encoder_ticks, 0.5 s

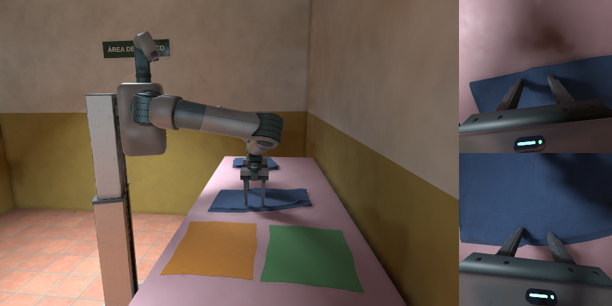R joints 82 28 -112 109 -106 68 -165, 521 -106 846, 0 0 -100, 94 -34 0, 66. L joints 79 24 -105 95 -103 72 -35, 588 84 846, 0 0 -100, 94 -34 0, 66. Torso joints 791. Base. Camera 119 -1314 1371, 22 95 -22, 97 -23 -2
2982,2363,773,3283,840,2824,172,66,2943,2317,857,3125,875,2865,1650,66,791,0,0,2048

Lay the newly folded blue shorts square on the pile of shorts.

2973,2359,770,3274,832,2818,171,66,2934,2313,853,3115,868,2858,1646,66,791,0,0,2048
